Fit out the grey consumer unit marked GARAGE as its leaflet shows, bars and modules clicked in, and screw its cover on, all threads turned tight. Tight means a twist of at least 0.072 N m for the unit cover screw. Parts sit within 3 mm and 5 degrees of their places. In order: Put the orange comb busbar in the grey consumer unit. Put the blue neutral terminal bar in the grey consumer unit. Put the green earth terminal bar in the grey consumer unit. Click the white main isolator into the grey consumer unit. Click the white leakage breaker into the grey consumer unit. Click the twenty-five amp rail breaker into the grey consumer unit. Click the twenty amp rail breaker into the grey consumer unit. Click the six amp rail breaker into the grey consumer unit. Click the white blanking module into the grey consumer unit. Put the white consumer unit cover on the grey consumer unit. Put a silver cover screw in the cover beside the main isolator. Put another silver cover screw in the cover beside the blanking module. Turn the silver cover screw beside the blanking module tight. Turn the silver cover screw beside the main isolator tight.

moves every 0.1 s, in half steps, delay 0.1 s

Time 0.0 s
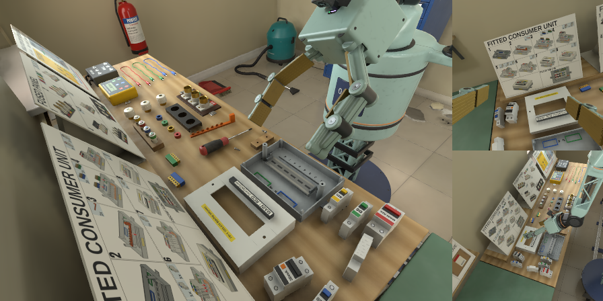C543 R513569329441564451464533587176e577400393

hold
B500498501
B500493503
B500486506
B500479509
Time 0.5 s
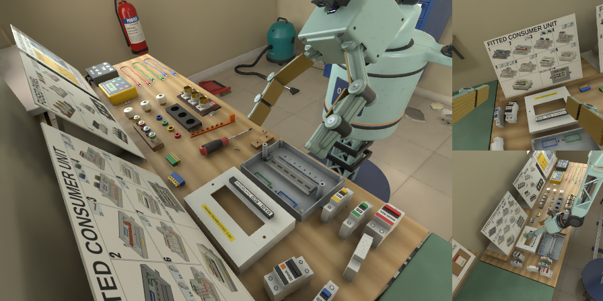C543 R512569330441564451463533587176e576400394

B500472513
B499466516
B499460518
B499454520
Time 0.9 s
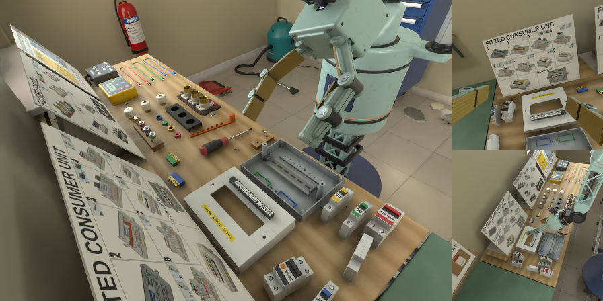C543 R510569336443564448459533585176e571400403

B497448523
B496443525
B495439527
B493437528
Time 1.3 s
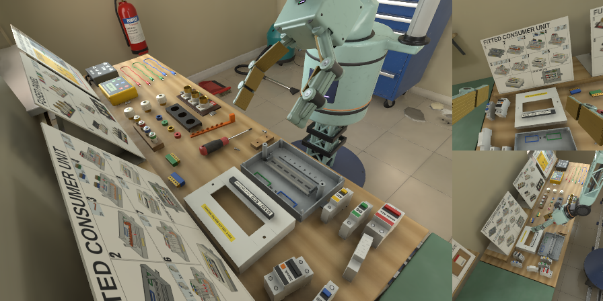C543 R507569346446564445454533583176e565400415

B491434530
B490432531
B489430532
B486430532
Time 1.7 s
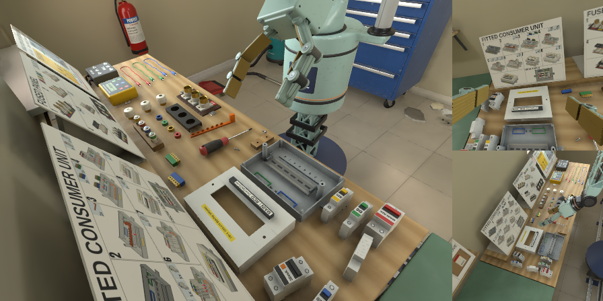C543 R503569361451564440447533578176e554400434

B484430531
B484431531
B482433530
B481437529
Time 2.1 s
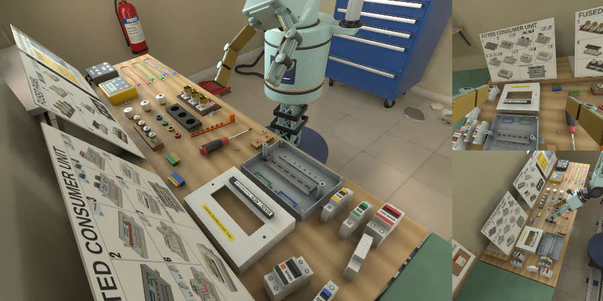C543 R500569378457564436440533573176e544400456

B481440528
B481444527
B481448525
B481453523
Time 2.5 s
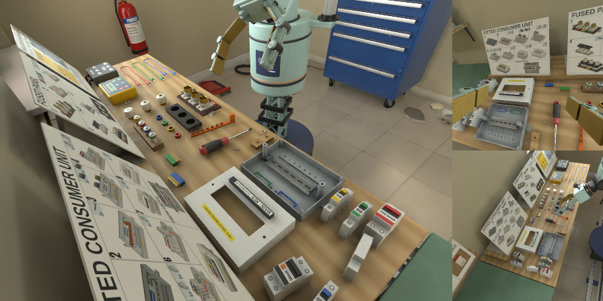C543 R498569395463564432434533567176e534400476

B483458520
B485464518
B486470515
B489476512
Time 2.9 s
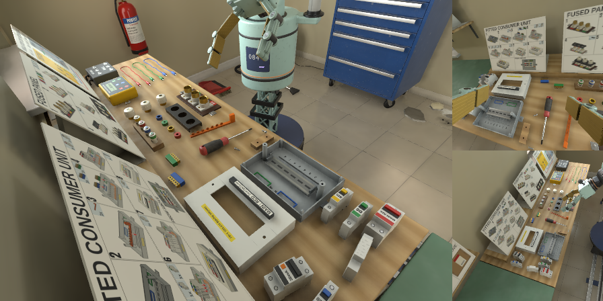C543 R497569408467564430430533563176e526400493

B492482509
B494489506
hold
hold
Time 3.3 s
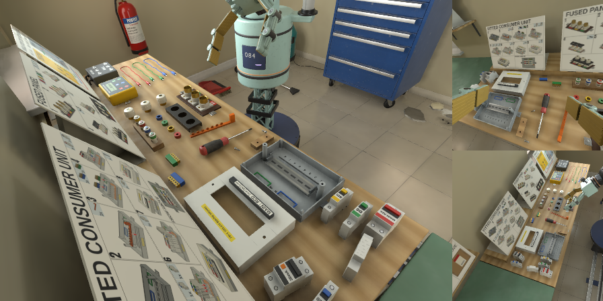C543 R496569412469564429429533562176e525400498

hold
hold
hold
hold
hold
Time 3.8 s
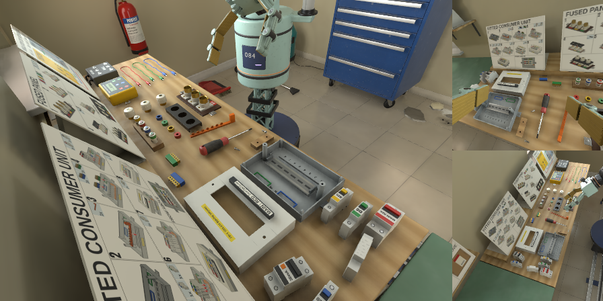C543 R496569412469564430429533562176e525400498

R500498500
Re502502517
Re502506528
Re502508537
Re503508541
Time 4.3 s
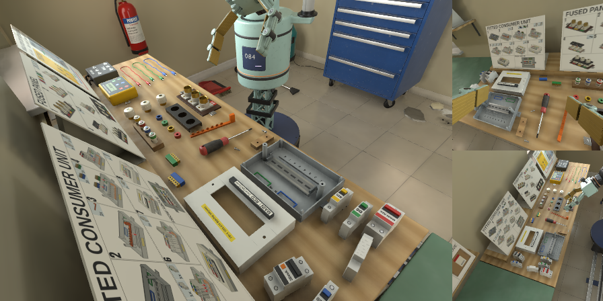C543 R496569412469564430429533562176e525401500

Re503512544
R500498500e503514550
Re503516552
Re505518554
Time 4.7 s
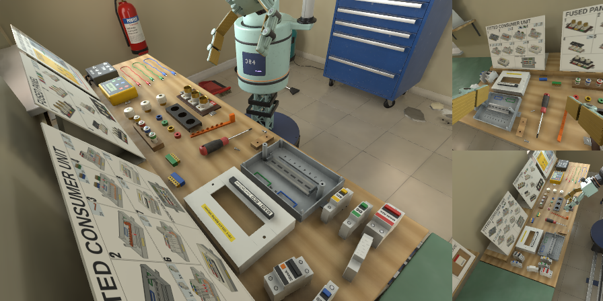C543 R496569412469564430429533562176e526403509

Re503520552
Re503522550
Re503522547
Re503522541
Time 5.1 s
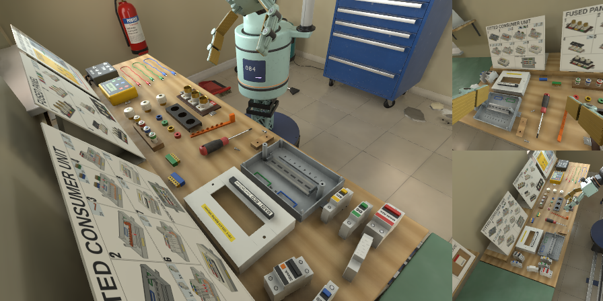C543 R496569412469564430429533562176e526407520

R500500500e502520537
R500502500e502516528
Re502512520
hold
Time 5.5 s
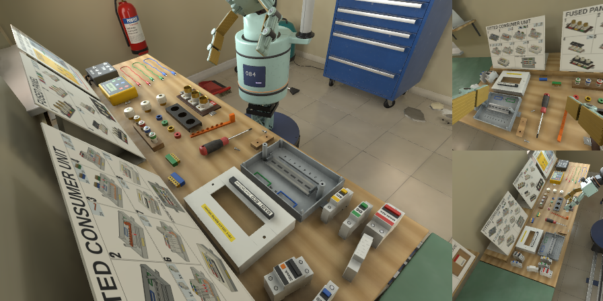C543 R496569412469564430429533562176e527412528

hold
hold
hold
hold
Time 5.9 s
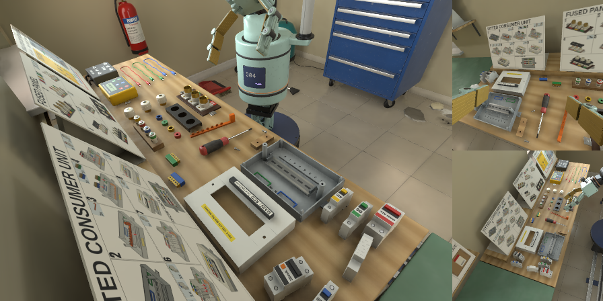C543 R496569412469564430429533562176e527412530

E504500
E513500
E521500
E520500
hold
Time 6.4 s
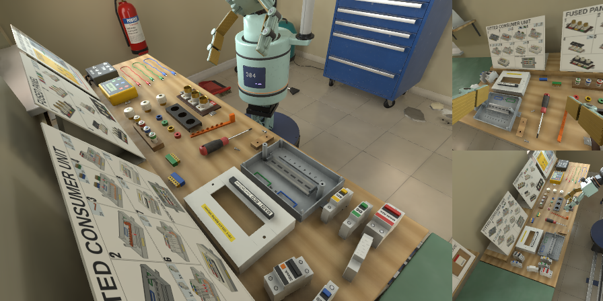C543 R496569412469564430429533562176e527412530

hold
hold
hold
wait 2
R496514501507502489493
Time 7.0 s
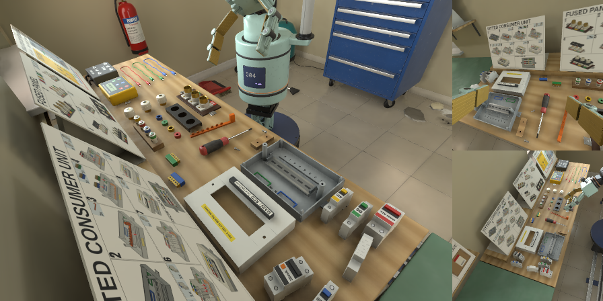C543 R496569412469564430429533562176e527412529

R491528502514502479484
R485534504519504472500
R485534507521504472478
R485534510524504473500
